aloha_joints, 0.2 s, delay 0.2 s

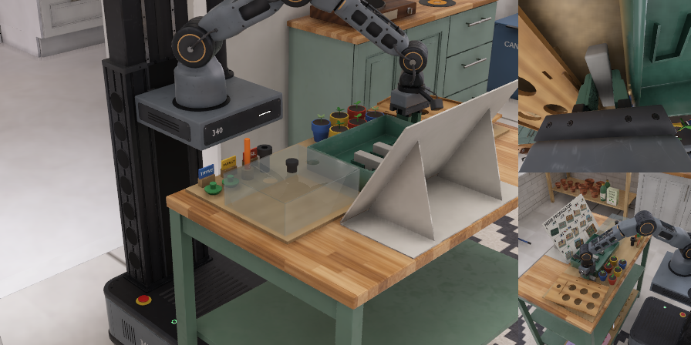R joints -33 53 74 -1 54 37, 529 285 37, 0 0 -100, -6 -100 0, 24. Torso joints 502. Camera 1665 -1309 833, -66 62 -43, 69 73 -1
[-0.581, 0.919, 1.293, -0.019, 0.944, 0.654, 0.26, 0.502]

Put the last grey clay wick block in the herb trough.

[-0.581, 0.897, 1.295, -0.019, 0.964, 0.654, 0.00, 0.502]
